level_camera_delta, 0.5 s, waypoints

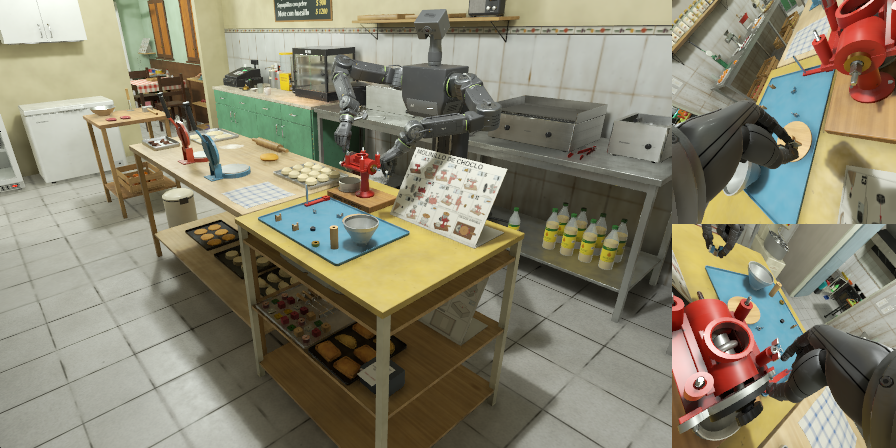R 29 532 1942, 0 100 0, -35 0 -94, 22, tips 12 15 104, 12 64 105, 6 37 62, -8 34 55, -18 32 50. L 192 573 1702, 1 100 0, 100 -1 -3, 3, tips 14 -28 105, 15 -49 106, 5 -38 52, -9 -36 47, -18 -35 43. Base. Camera 765, -1 42 91, 100 3 0

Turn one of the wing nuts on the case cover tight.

R509500510500500500499t500500500i500500500m500500500r500500500l500500500 L500500500500500500497t501485495i501516494m500500500r500501501l500500500 B500500500
